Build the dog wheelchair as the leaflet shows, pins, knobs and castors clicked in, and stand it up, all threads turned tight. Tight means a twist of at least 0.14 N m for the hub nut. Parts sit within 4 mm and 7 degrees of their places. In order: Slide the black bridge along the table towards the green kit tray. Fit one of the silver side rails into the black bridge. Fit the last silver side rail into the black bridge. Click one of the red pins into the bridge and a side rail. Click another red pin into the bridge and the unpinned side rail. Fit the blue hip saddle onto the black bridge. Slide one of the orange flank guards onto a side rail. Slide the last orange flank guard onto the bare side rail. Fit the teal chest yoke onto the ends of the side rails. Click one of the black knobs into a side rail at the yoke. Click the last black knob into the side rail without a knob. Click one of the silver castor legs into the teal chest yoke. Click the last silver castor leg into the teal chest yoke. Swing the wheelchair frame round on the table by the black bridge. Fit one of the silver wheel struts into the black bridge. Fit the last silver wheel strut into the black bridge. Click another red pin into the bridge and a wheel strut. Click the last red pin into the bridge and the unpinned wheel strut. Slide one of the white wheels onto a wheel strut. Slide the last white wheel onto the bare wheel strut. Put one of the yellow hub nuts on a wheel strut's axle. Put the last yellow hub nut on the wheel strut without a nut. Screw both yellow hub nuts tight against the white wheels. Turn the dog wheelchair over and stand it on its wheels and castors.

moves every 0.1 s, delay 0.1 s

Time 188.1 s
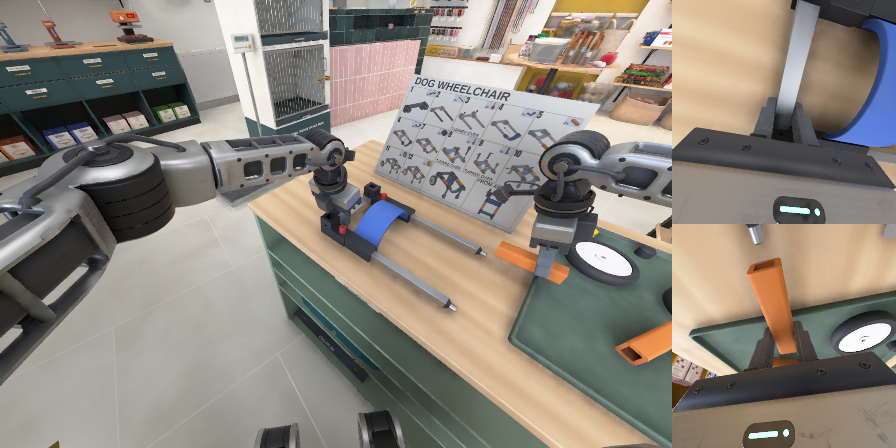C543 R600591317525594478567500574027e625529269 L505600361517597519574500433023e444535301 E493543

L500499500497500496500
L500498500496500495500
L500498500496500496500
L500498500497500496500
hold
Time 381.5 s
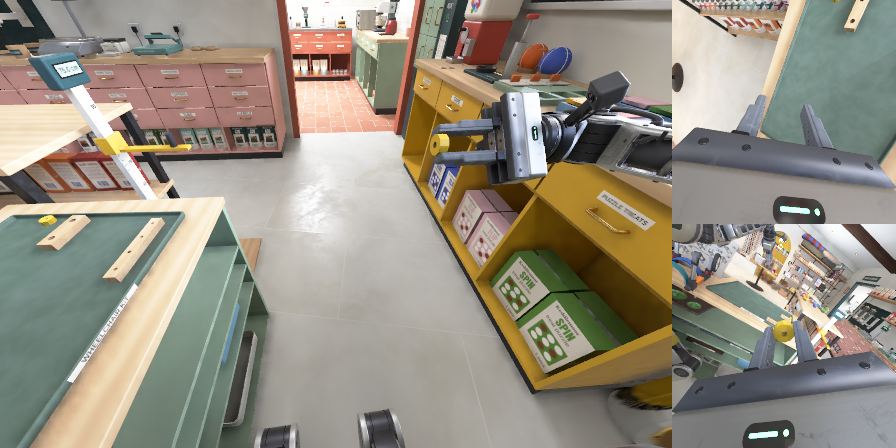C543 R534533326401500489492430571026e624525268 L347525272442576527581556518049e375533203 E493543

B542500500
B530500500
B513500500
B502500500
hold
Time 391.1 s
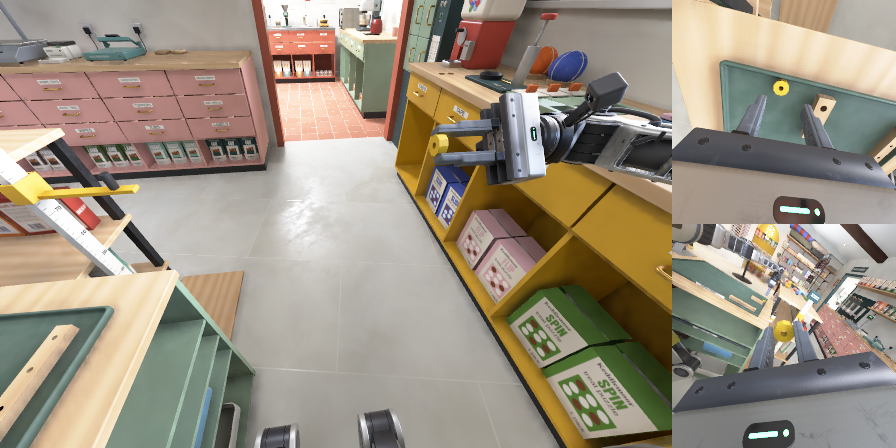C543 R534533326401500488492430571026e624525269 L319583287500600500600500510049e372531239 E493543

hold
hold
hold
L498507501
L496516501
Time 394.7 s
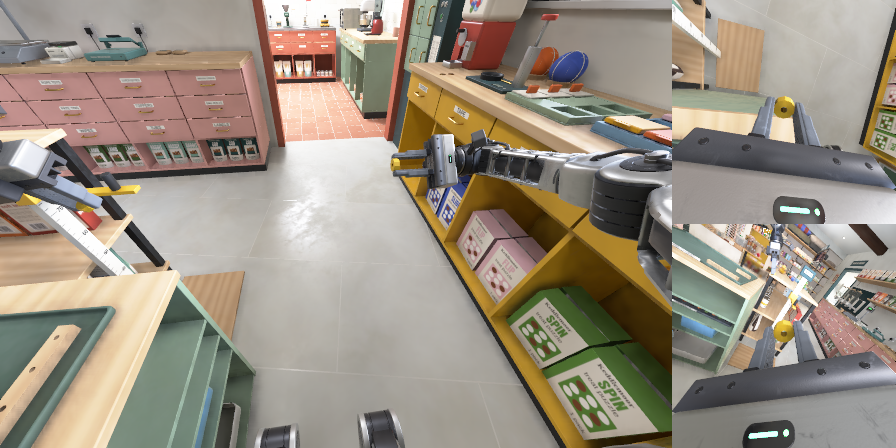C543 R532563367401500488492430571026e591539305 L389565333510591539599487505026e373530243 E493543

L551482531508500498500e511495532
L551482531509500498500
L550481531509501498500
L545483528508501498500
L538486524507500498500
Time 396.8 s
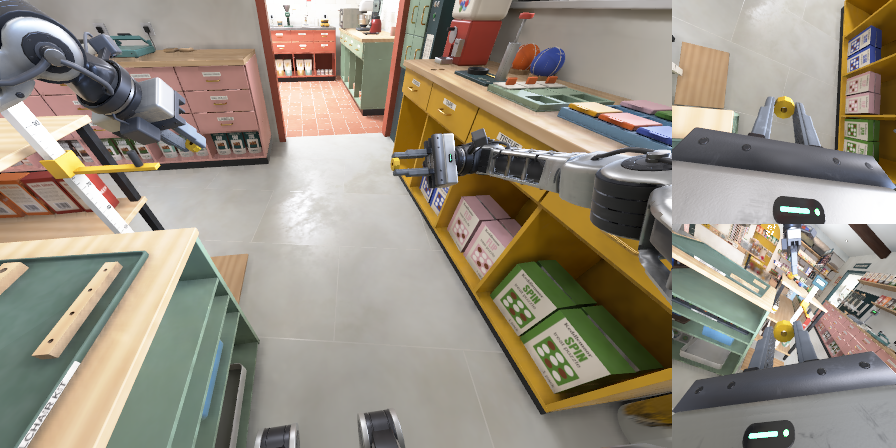C543 R532563367401500488492430571026e591539306 L432549360516578560598479501026e384527269 E493543

B452500500
B462500501
B474500501
B487500500
L500501501 B497500501
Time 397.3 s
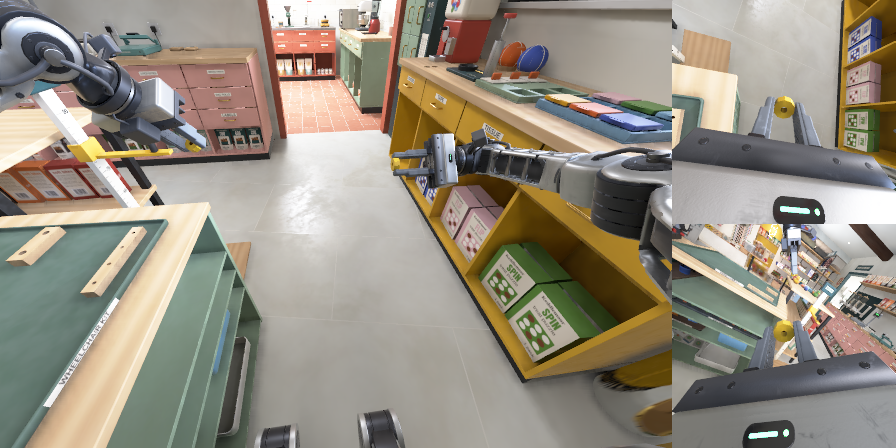C543 R532563367401500489492430571026e591539306 L432548360516578561598479501026e384527270 E493543

B501500506
B501500513
B500500519
B500500524
R499500500 L499500500 B500500530
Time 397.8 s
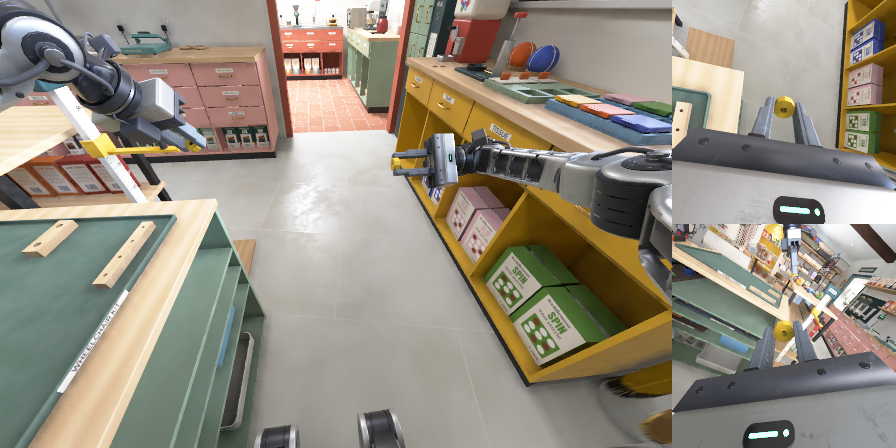C543 R532563367401500488492430571026e590539306 L432549360516578560598479501026e384527268 E493543

B499500536
B499500541
B500500546
L500500500 B500500551
R499500500 B500500556
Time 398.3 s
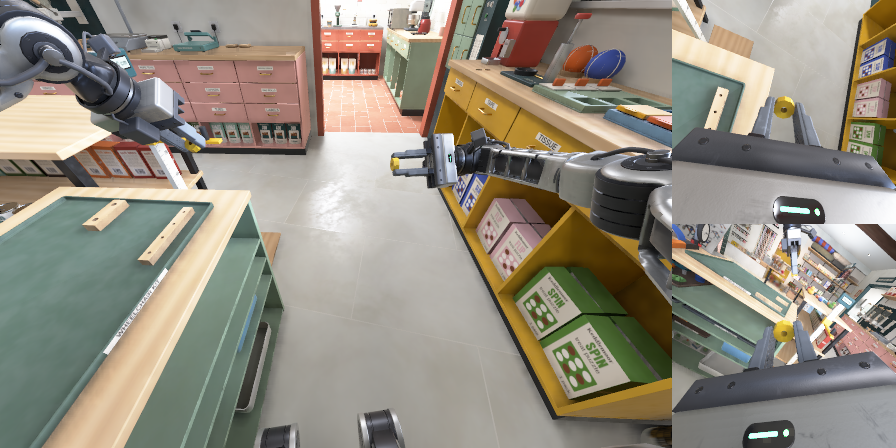C543 R532563367401500488492430571026e591539306 L431549360516578560598479501026e384527269 E493543

L499500499 B500500561
B500500565
B500500569
B500500572
B500500575
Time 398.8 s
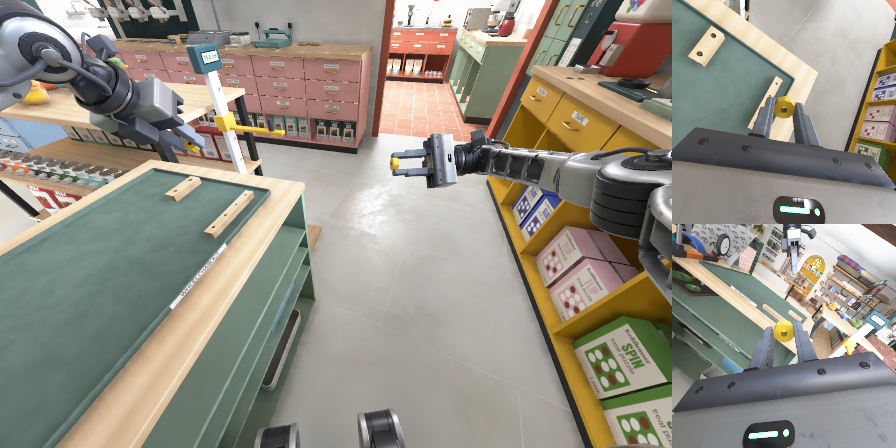C543 R532563367401500488492430571026e591539305 L431549359516578560598479501026e384527269 E493543

R499500501 B500500578
B500500581
B500500583
B500500584
B500500585
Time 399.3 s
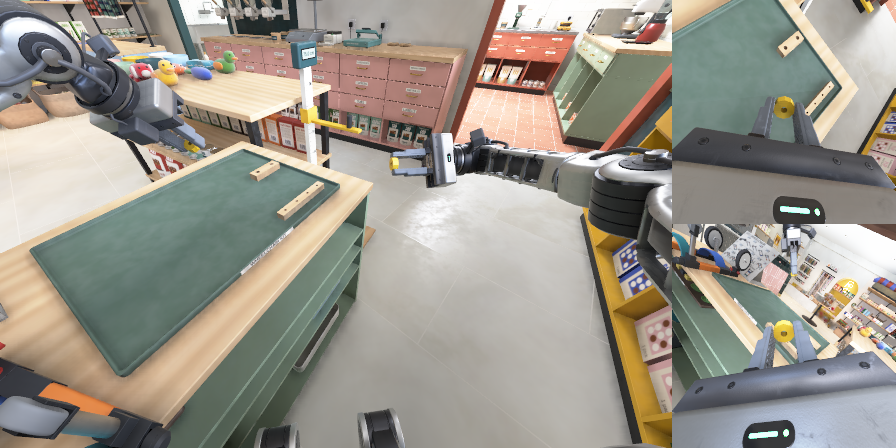C543 R532563367401500488492430571026e590539306 L431549359516578560598479501026e384527269 E493543

B500500586
B500500586
B500500586
L500500499 B500500586
B500500586
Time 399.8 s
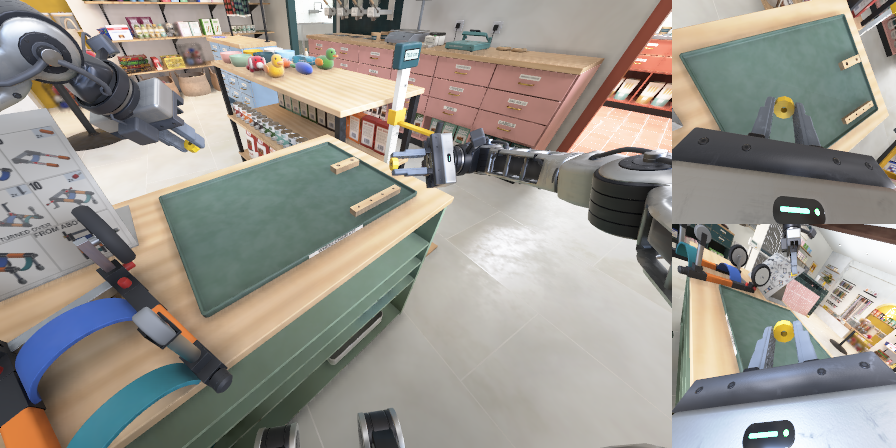C543 R532563367401500488492430571026e590539306 L431549359516578560598479501026e384527269 E493543

B500500584
B500500582
B500500580
B500500578
B500500575
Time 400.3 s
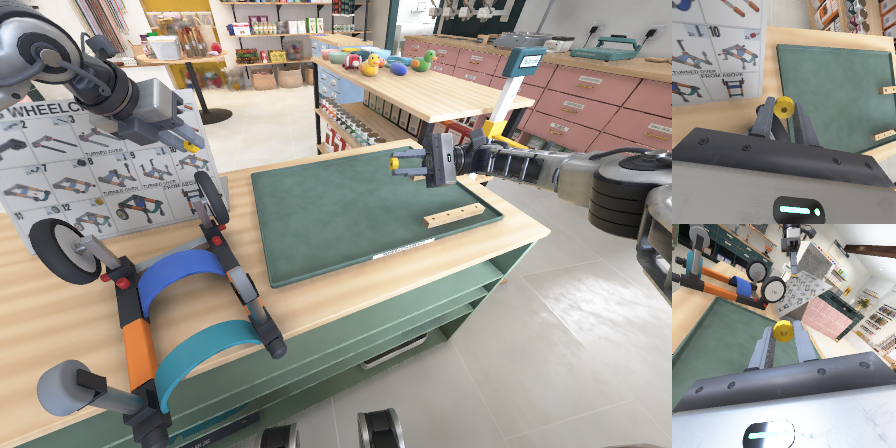C543 R532563367401500488492430571026e590539306 L431549359516578560598479501026e384527269 E493543

B500500571
B500500568
R501500500 B500500564
B500500560
L501499501 B500500555
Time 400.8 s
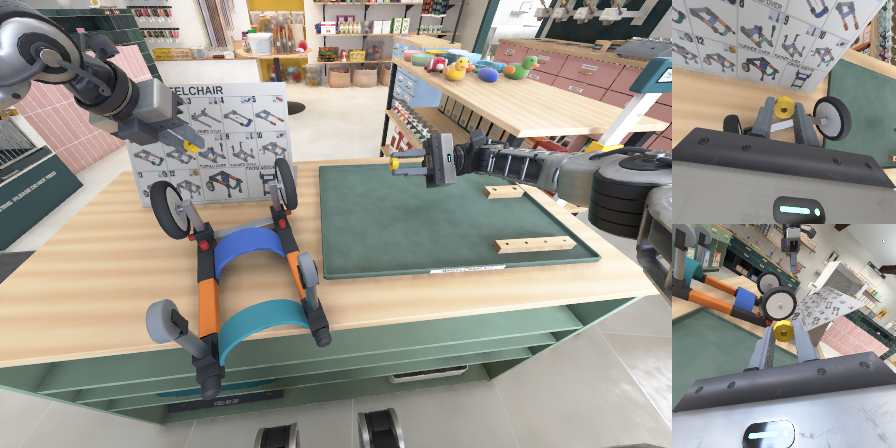C543 R532563367401500488492430571026e591539306 L431549359516578560598479501026e384527269 E493543

B500500551
B500500546
B500500540
R501500499 B500500534
B500500529
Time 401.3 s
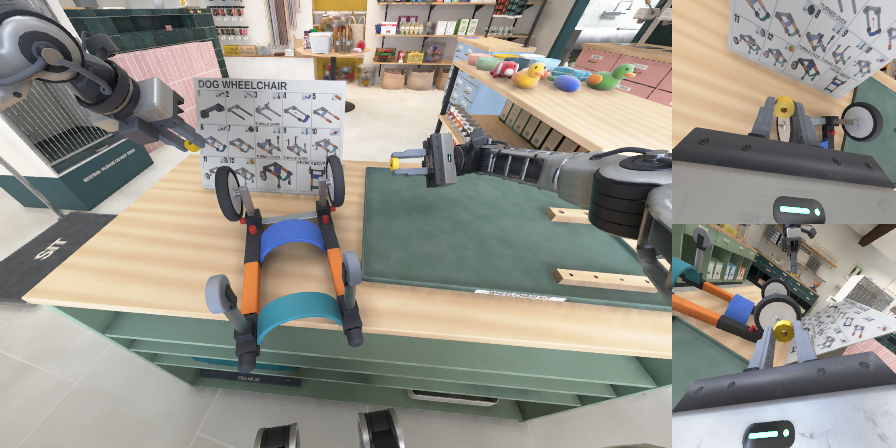C543 R532563367401500488492430571026e589539307 L431549360516578560598479501026e384527267 E493543

R501500500 B500500524
B500500518
R501500500 L501501501 B500500511
B500500505
L501500500
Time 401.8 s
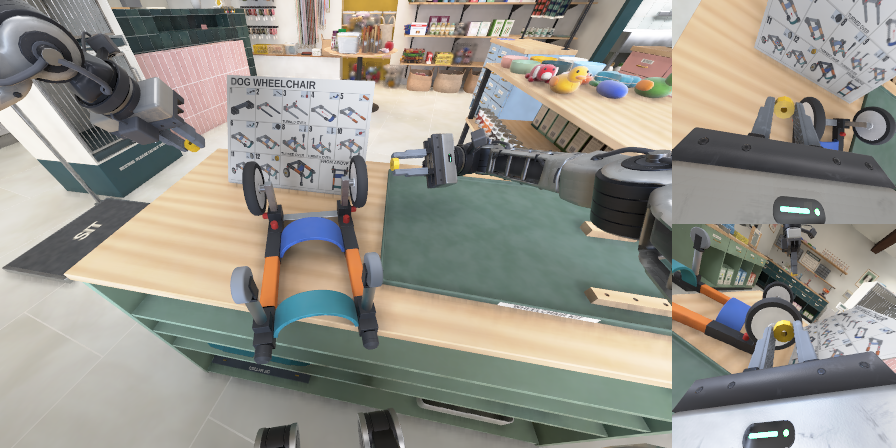C543 R532563367401500488492430571026e591539305 L432549360516578560598479501026e384527269 E493543

hold
hold
hold
R500508500 L501502499498500497500
R498516500 L502505499496500493500
R490523499 L503510498493501487500
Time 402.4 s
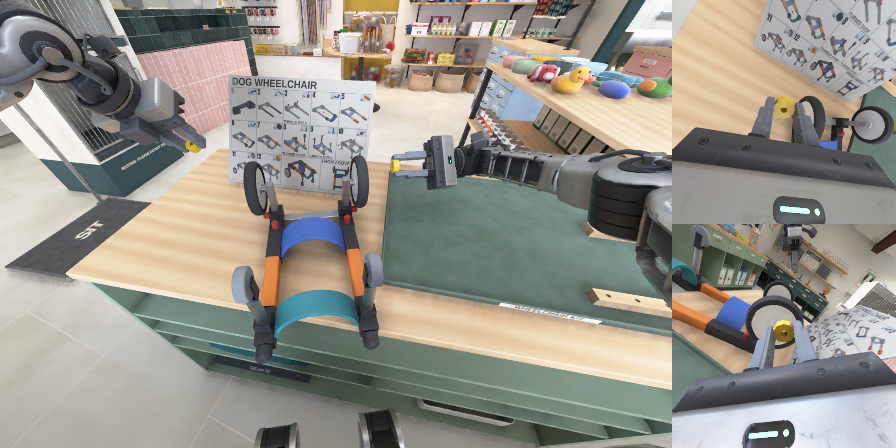C543 R532565367401500488492430571026e591540306 L432549359518579559597476501026e384527269 E493543

R482523498501499500500 L504514496491502481500
R479516497 L505516495488502477500
R480506498 L506517495487502475500
R488500499 L507516495487502473500
L507516495486502473500
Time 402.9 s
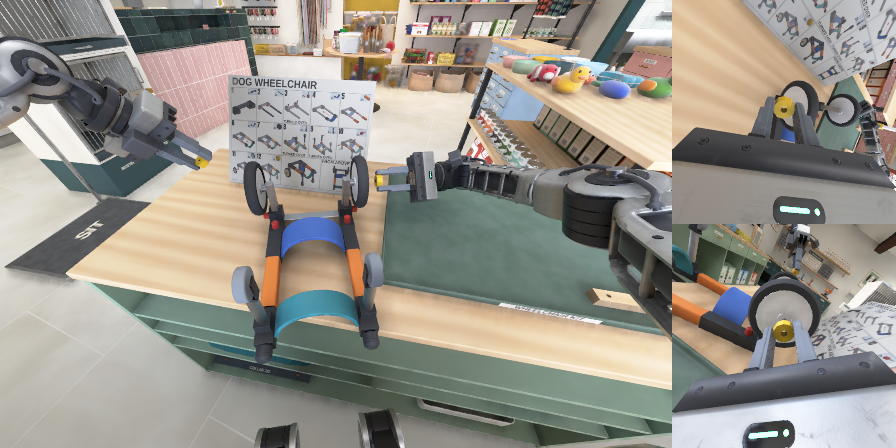C543 R524573366401500487491429570026e586545307 L434556357546577544584446505026e384533268 E493543

L506516495486502474500
L506515495486502474500
L505514495487502474500
L505513495487502473500
L504513496486502473500
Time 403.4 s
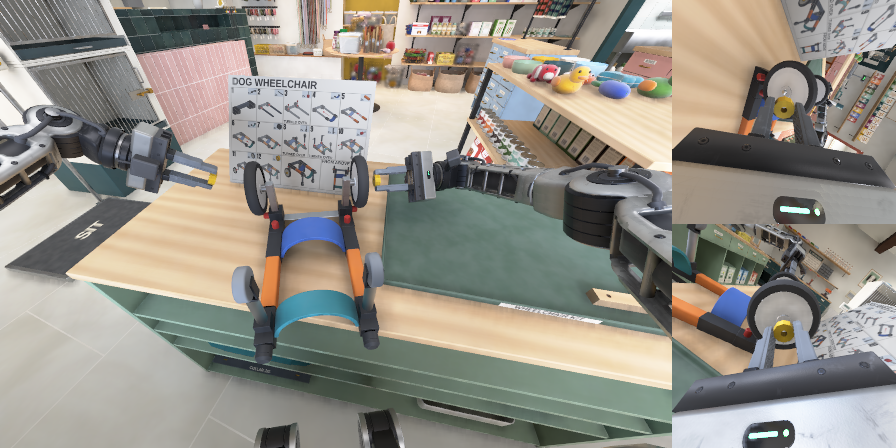C543 R523573366401500488491429570026e586544307 L438565355583550524545414523026e386544270 E493543

L504513496486502474500
L504513496487502474500
L504512498487502475500
L509510502489502479500
L514507507492502485500
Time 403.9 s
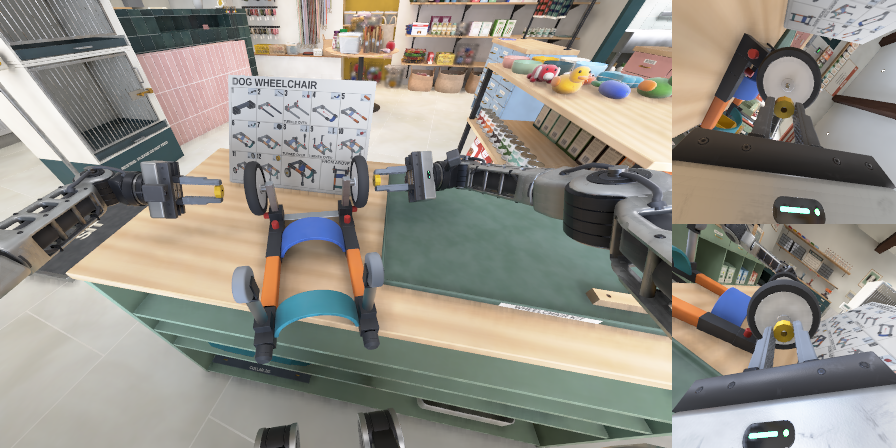C543 R523573366401500488491429570026e586544307 L440572353599509513503411545026e395557274 E493543

L516504510496501492500
L515501510
L509499506
hold
hold
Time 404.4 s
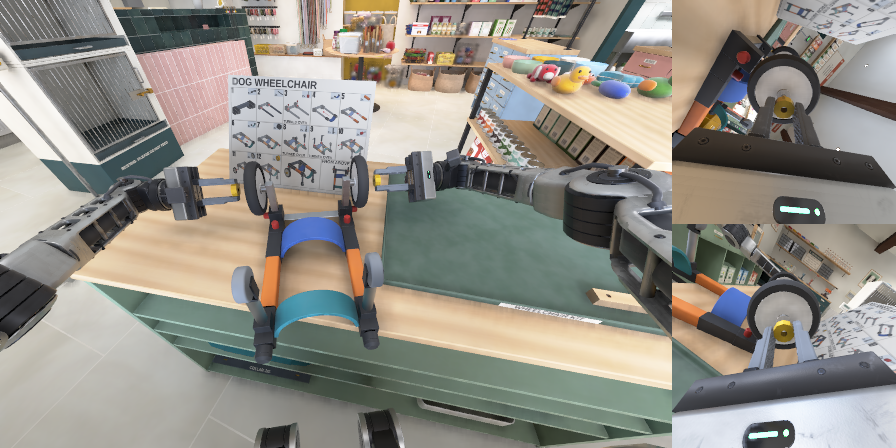C543 R523573366401500488491429570026e586544307 L446573357599499511494413549026e404560281 E493543

R499500500504500501500 L503501501495500499500
R498500500508500501500 L506501501492500499500
R497501500514500501500 L505500500494500500500
R496500499519500502500
R495500499519500502500e503510496 L500500500
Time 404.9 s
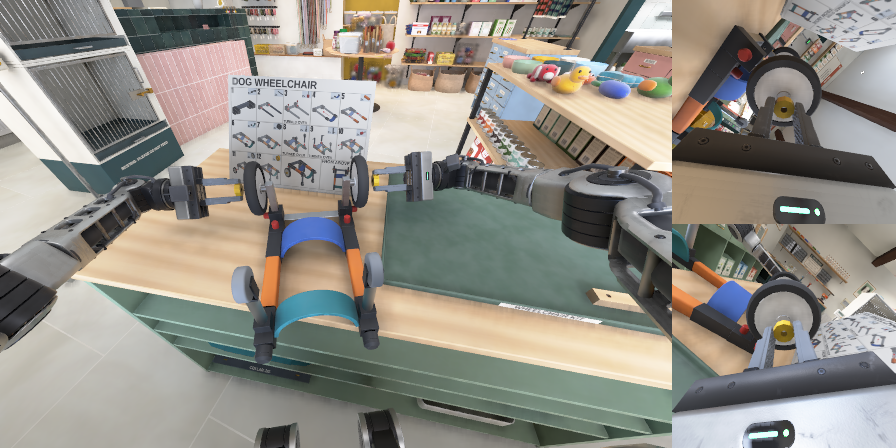C543 R522573366401500487492419558026e586545307 L448573357599500511493417556026e404560281 E493543

R496500499516500502500e504521493
R498501500514500502500e501526492
R497500500513500502500e497527492 L503500500496500499500
R496499500512500502500e493526493 L508499501491500498500
R495500500509501501500e494519495 L511500501491500499500
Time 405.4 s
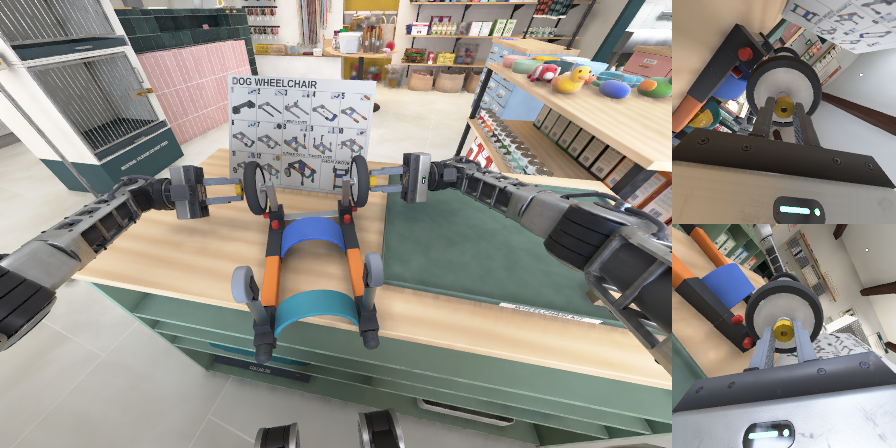C543 R520573365401500487496406533026e587555303 L449573357599499511493420559026e404560281 E493543

R494500500e497509498 L510500501
R494499500486500498500 L506500501514500502500
R497499500462500496500 L503500501538500504500
R499500500447500494500 L501500500553500506500
R499500499443500494500 L501501500557500506500
